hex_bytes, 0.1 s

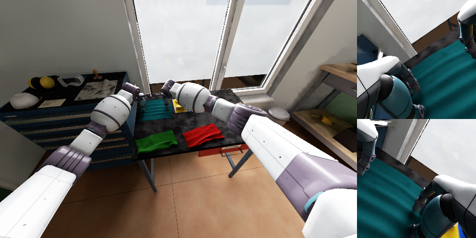R -93 601 746, 0 100 -1, -17 0 99, 31, tips 22 32 153, 30 84 154, 6 83 154. L -277 599 718, 0 100 0, 17 -1 -99, 31, tips 22 -33 154, 29 -84 155, 5 -83 155. Base. Head -10 45. Camera 1426, 0 71 71, 100 0 0

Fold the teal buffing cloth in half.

80B80A7FE800800800C1980D8577F38007BE8008007CE8008007FF806800800800C828027C97F38008008008008127F3800800800800800
